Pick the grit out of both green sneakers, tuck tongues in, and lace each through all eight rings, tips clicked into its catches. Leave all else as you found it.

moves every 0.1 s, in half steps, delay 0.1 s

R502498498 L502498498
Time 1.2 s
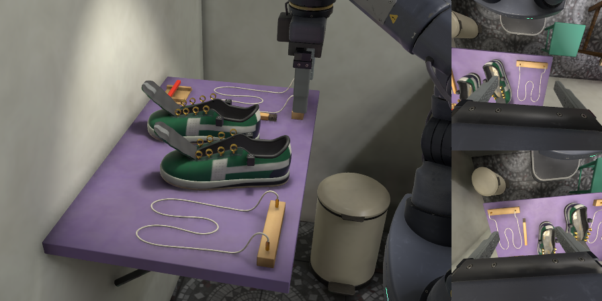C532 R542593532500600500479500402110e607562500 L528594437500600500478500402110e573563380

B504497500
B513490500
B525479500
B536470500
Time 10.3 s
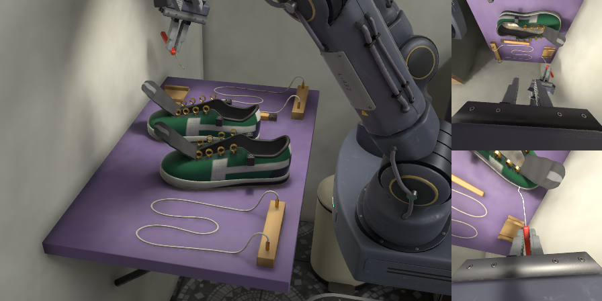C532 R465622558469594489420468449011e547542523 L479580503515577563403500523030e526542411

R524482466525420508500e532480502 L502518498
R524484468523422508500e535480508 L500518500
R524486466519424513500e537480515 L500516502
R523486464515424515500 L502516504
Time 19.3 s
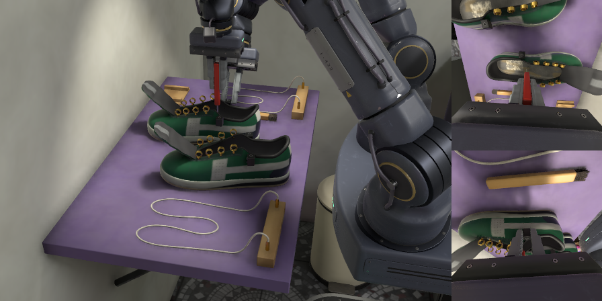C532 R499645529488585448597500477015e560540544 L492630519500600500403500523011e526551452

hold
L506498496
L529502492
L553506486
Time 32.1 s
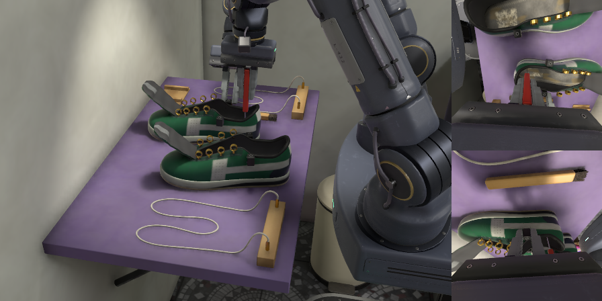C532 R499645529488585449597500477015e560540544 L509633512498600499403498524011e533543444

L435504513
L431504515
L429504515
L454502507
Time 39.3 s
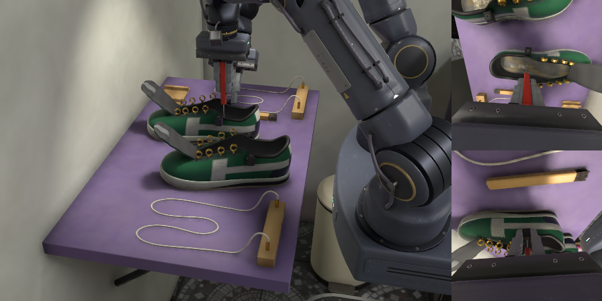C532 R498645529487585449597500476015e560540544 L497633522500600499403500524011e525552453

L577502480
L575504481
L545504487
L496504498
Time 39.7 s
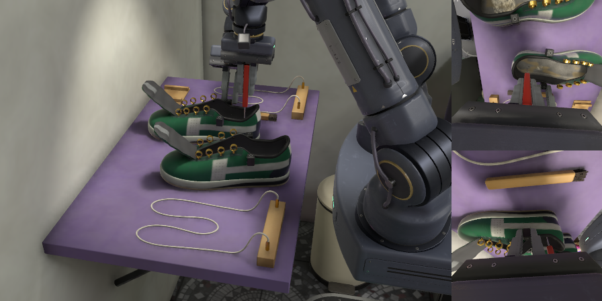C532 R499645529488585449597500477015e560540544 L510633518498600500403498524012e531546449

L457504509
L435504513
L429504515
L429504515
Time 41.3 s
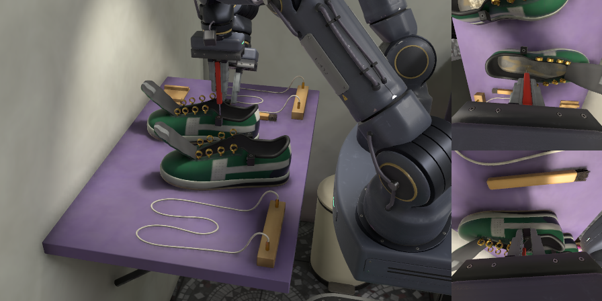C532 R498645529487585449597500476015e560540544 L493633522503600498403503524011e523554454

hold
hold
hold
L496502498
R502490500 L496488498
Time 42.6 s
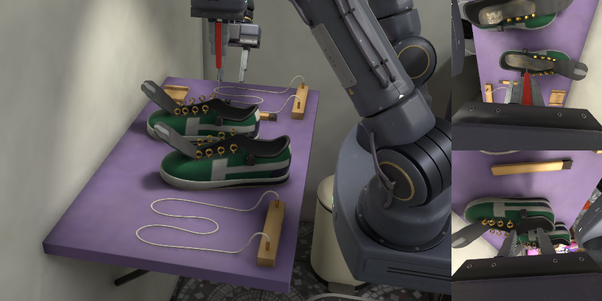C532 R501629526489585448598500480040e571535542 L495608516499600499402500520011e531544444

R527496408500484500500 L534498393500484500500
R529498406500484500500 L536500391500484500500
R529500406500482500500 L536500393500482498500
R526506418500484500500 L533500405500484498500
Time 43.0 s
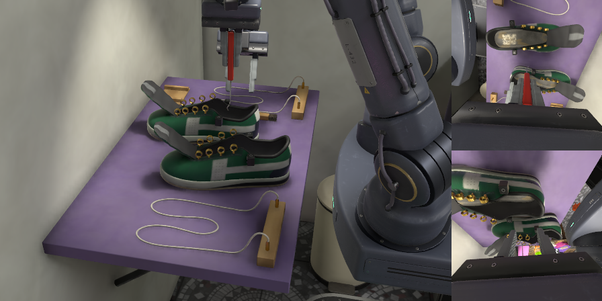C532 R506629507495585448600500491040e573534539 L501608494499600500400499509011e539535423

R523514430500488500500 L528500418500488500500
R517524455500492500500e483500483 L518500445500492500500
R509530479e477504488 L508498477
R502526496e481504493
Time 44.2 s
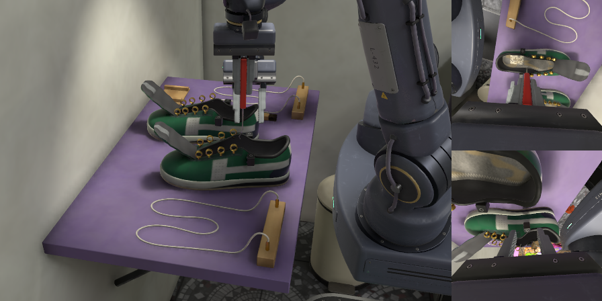C532 R509640493500585447600500499040e564536535 L505616480500600500400500501011e542533415

R501522488 L502544500
R501518490 L502534498
R502510494 L502522498
hold
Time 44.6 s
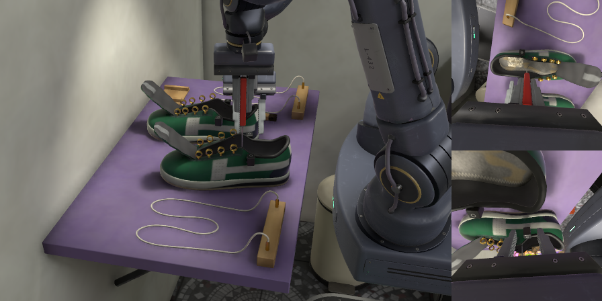C532 R509644491500585447600500499040e561537534 L506625480500600500400500501011e540534417

L502502500
R502500500
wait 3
R502498498500500500460 L502504500
L502510500
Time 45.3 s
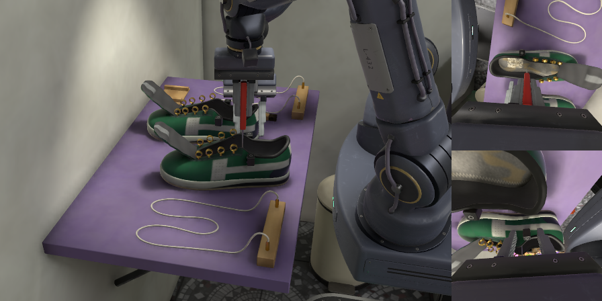C532 R510645490500585447600500499040e561537534 L506626480500600500400500501011e540534417

L502518498
R500500500 L502522498
L500524500
L500524500
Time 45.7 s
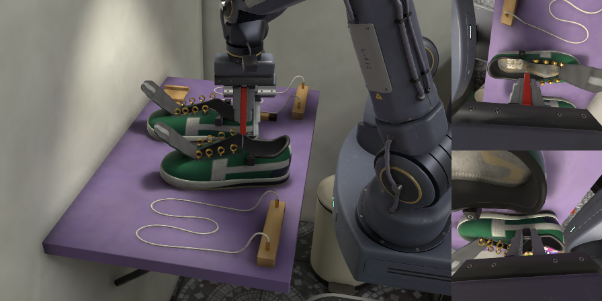C532 R510645490500585447600500499015e561537534 L506630480500600500400500501011e538535419

L502520500
L502512498
hold
L502500500
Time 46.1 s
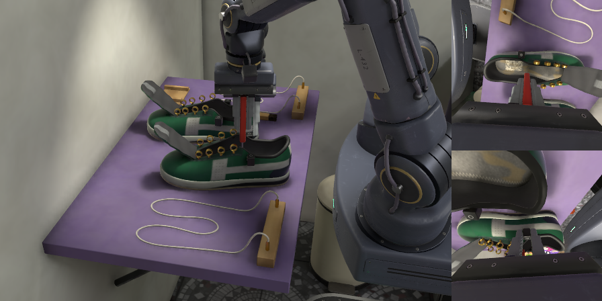C532 R510645490500585447600500499015e561537534 L506633480500600500400500501011e537535420

hold
hold
L516502499
L542504499
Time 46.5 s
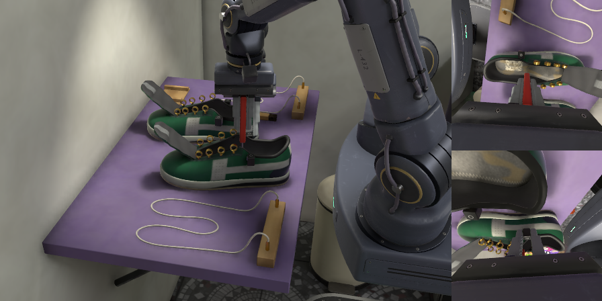C532 R510645490500585447600500500015e561537534 L506633480500600500400500501011e537535420

L566504499
L574504501
L574504501
L576504498
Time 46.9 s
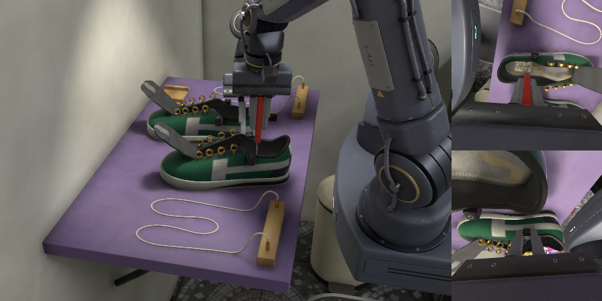C532 R510645490500584446600500500015e560537535 L517633480497600500400497501012e543533418

L548504499
L496504498
L454504499
L432504499
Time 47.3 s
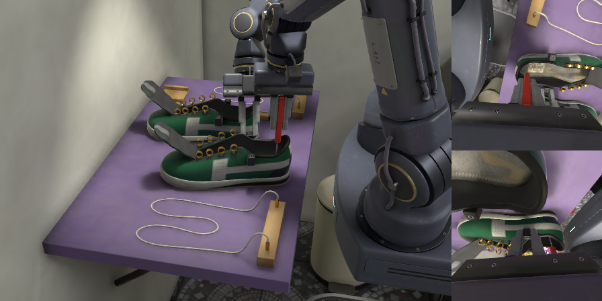C532 R510645490500584446600500500015e560537534 L522633480501600500400501501011e542533418

L426504497
L426504497
hold
L510504499
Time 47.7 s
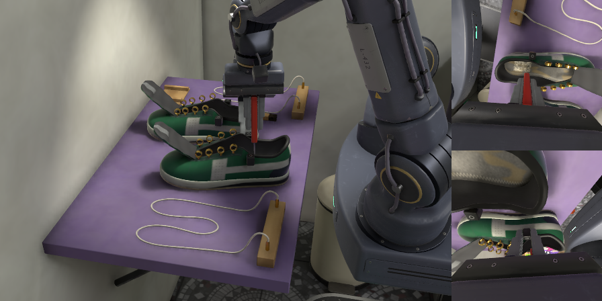C532 R509645490500584447600500499015e560537535 L508633480503600500400503501012e537535420

L548504499
L570504499
L574504499
L576504498
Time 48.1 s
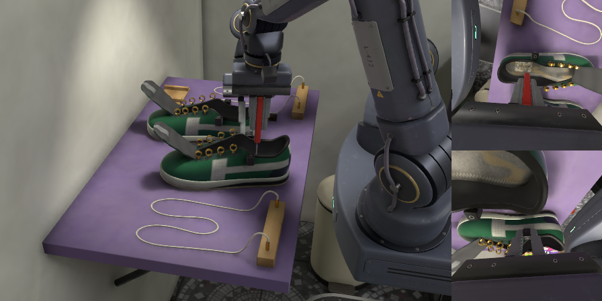C532 R509645490500584447600500499015e560537535 L517633480498600500400498501012e543533418

L548504499
L494504498
L454504499
L432504499
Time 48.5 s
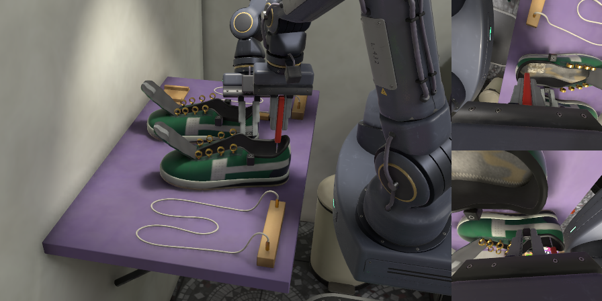C532 R509645490500585447600500499015e560537534 L522633480501600500400501501011e542533418

L424504500
L428504497
hold
L508504497
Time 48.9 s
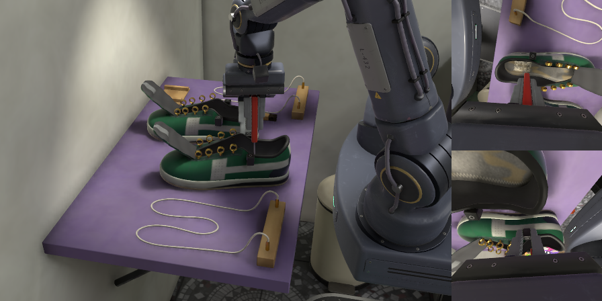C532 R509645490500585447600500499015e560537535 L509634480503600500400503501012e537535419

L546504499
L570504499
L578504500
L576504500
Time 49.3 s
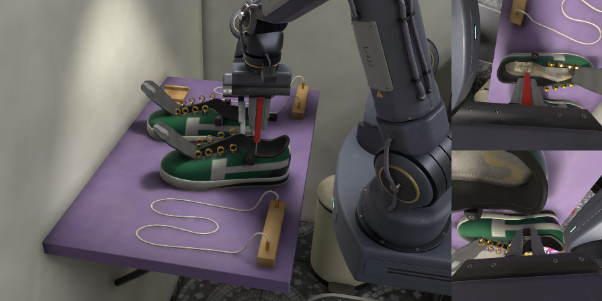C532 R509645490500585447600500499015e560537535 L515634480497600500400497501012e542533418

hold
L498504498
L454504497
L432504497
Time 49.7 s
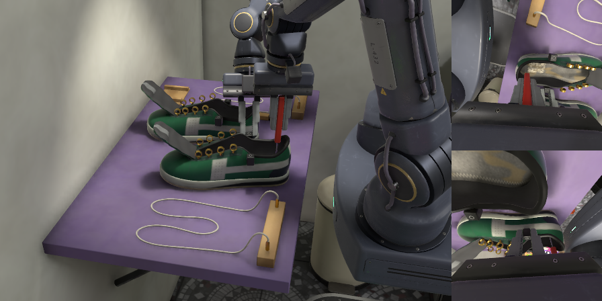C532 R509645490500585447600500499015e560537534 L522634480501600500400501501011e542533418

L426504499
L428504499
L456504497
L508504497
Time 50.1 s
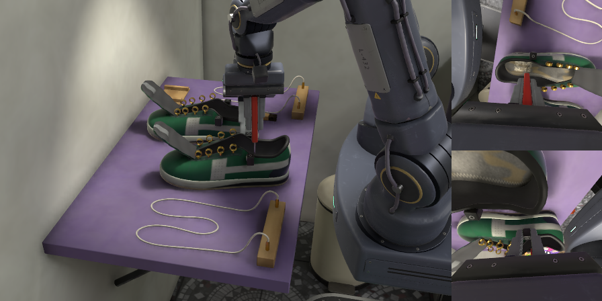C532 R509645490500585447600500499015e561537534 L509634480503600500400503501012e537535420

L548504499
L570504499
L578504498
L576504498
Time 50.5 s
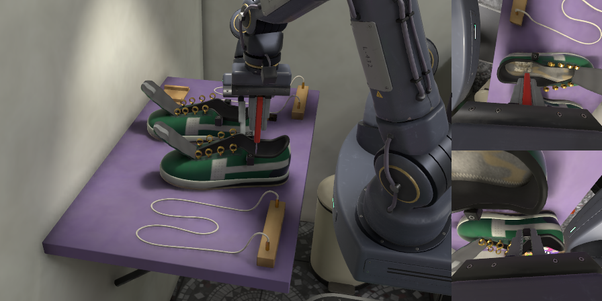C532 R509645490500585447600500499015e561537534 L517634480497600500400497501012e543533418

L546504499
L494502500
L454504499
L432504499
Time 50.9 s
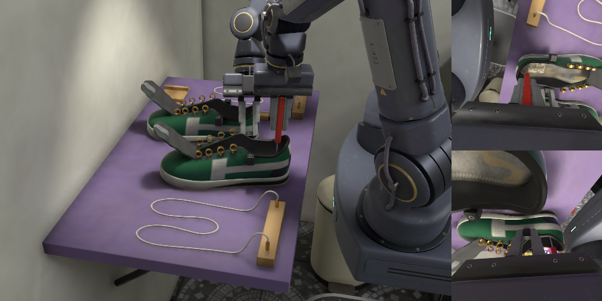C532 R509645490500585447600500499015e560537534 L522634480501600500400501501011e542533418

L428504497
L426504497
L442502498
L468502498
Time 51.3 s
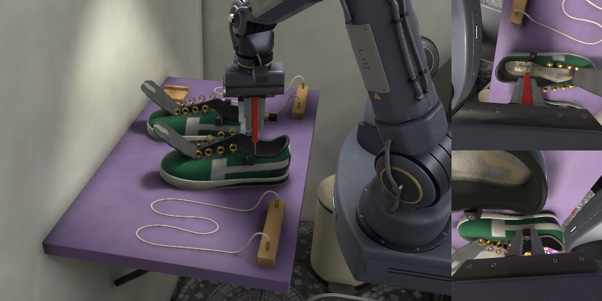C532 R509645490500585447600500499015e561537534 L508634480503600500400503501012e536536420

hold
hold
L502502498
L524504498
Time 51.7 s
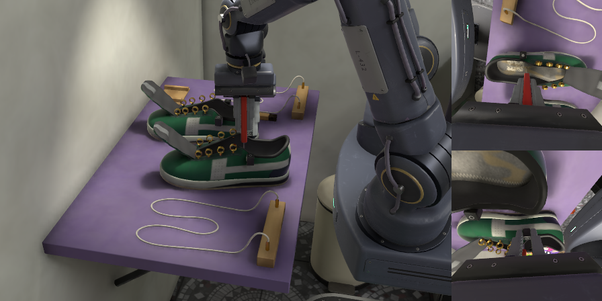C532 R509645490500585447600500499015e561537534 L506634480502600500400502501011e536536420

L550504498
L570504499
L574504501
L576504500
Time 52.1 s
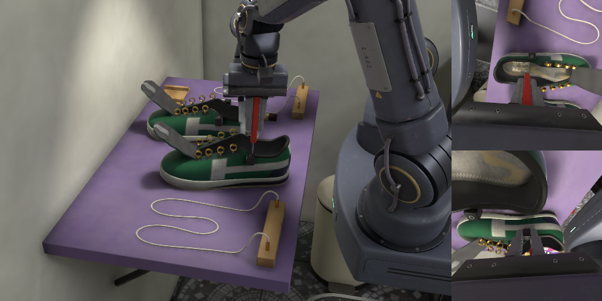C532 R509645490500585447600500499015e561537534 L515634480497600500400497501012e542533418

L566504499
L524504498
L474504500
L440504500
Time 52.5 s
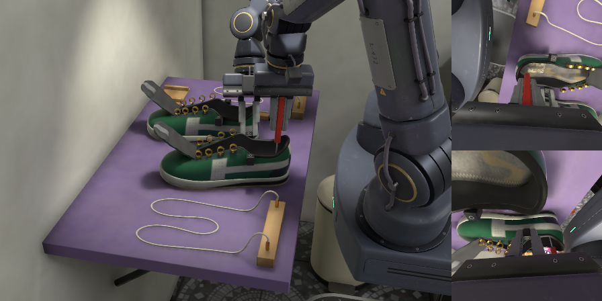C532 R509645490500585447600500499015e560537534 L523634480499600500400499501011e542533418

L426504499
L426504497
L432504497
L454504497
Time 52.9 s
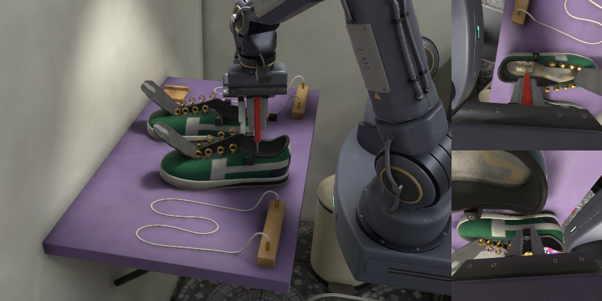C532 R509645490500585447600500499015e561537534 L510634480504600500400504501012e536536420

hold
hold
hold
L510504497
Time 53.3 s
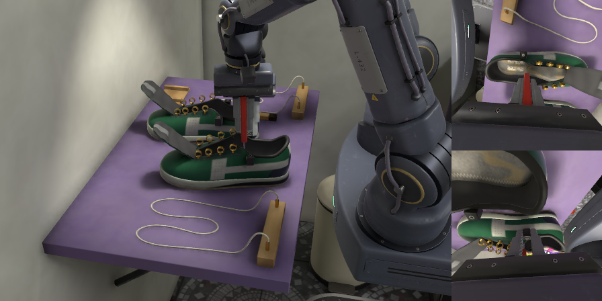C532 R509645490500585447600500499015e560537534 L506634480503600500400503501011e536536420

L536504493
L559504490
L575504488
L575504488
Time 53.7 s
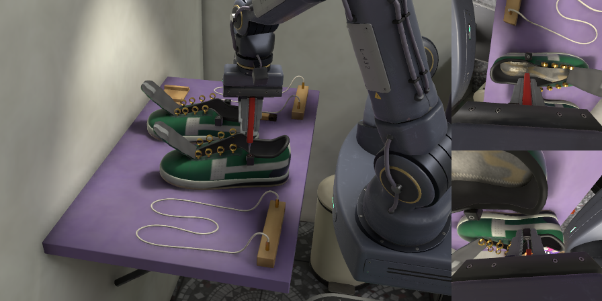C532 R509645490500585447600500499015e561537534 L511634479498600500400498501012e540534418

L575504488
L547504491
L498504494
L454504495
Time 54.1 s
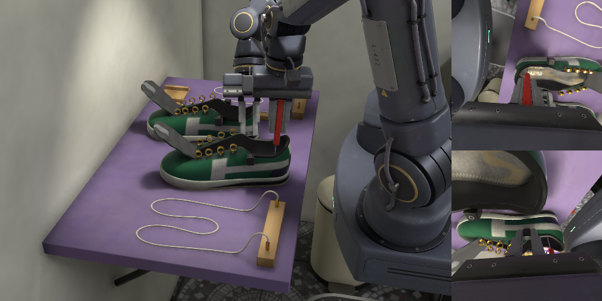C532 R510645490500585447600500499015e560537534 L523634477498600500400498501011e544532415

L431504495
L428504497
L428504499
hold
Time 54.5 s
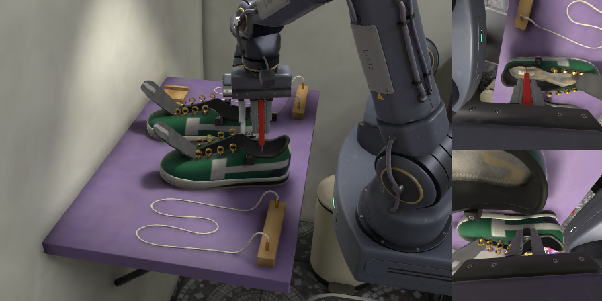C532 R509645491500585447600500499015e560537534 L511634477502600500400502501012e538535417

L506504498
L548504499
L572502499
L576502498
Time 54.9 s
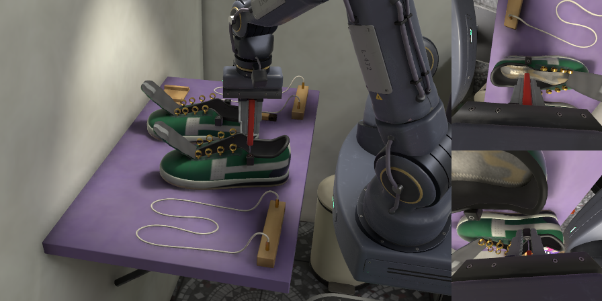C532 R509645491500585447600500499015e561537534 L513634477498600500400498501011e542533416

L576504498
hold
L496502498
L454502499
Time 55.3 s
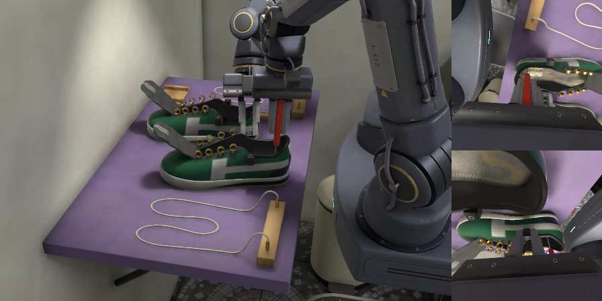C532 R510645491500585447600500499015e560537534 L523634477498600500400498501011e544533415

L432504499
L430504499
L428504497
hold
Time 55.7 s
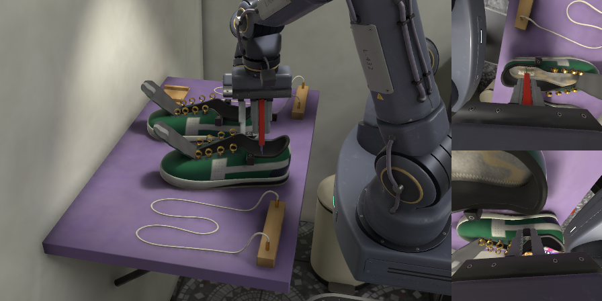C532 R509645491500585447600500499015e560537534 L511634477503600500400503501012e538535417

L506504498
L546504499
L570504499
L578504500
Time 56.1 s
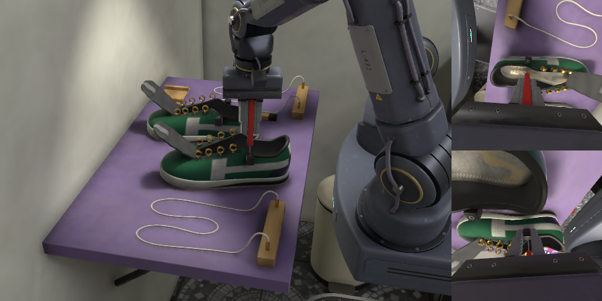C532 R509645491500585447600500499015e561537534 L511634477498600500400498501011e540534417

L578504498
L548504499
L498504498
L456504499
